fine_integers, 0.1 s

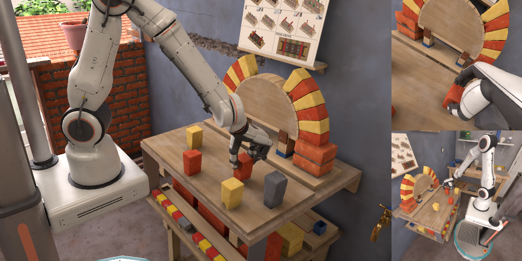R 520 -170 102, 1 14 -99, 100 -1 1, 49, tips 22 31 176, 34 102 178, 9 102 178, -14 57 86, -30 57 77. Base. Camera -155 -823 709, 52 72 -46, 81 -58 -1
52017,-16980,10210,-21634,-21464,-1571,4942,2150,3081,17639,3354,10152,17802,859,10153,17782,-1358,5714,8564,-2979,5733,7707,0,0,0

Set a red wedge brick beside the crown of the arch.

53368,-16389,14467,-21446,-21498,-2216,3484,2450,6581,16639,3154,8252,17302,859,8353,17181,-1458,5814,8164,-2979,5833,7407,-8,-5,0
